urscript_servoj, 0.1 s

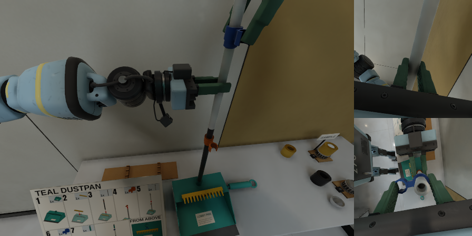R joints 154 29 -110 82 -31 91 -48, 393 -106 691, -6 34 -94, 98 19 1, 57. L joints 107 32 -91 114 -34 2 130, 407 -102 583, 12 -99 -2, 99 12 0, 18. Torso joints 506. Base. Head 0 41. Camera 113 1 739, 75 0 -66, 0 -100 0
servoj([2.6867, 0.5064, -1.9179, 1.4356, -0.5379, 1.5961, -0.8408]) # right
rq_move(124) # right
servoj([1.8680, 0.5609, -1.5865, 1.9939, -0.5850, 0.0273, 2.2660]) # left
rq_move(214) # left
set_torso([0.506])
set_base([0.000, 0.000, 0.0000])
set_head([0.0015, 0.7201])

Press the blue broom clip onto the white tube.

servoj([2.6869, 0.5024, -1.9189, 1.4389, -0.5433, 1.6017, -0.8389]) # right
rq_move(147) # right
servoj([1.8695, 0.5620, -1.5832, 1.9952, -0.5834, 0.0271, 2.2676]) # left
rq_move(227) # left
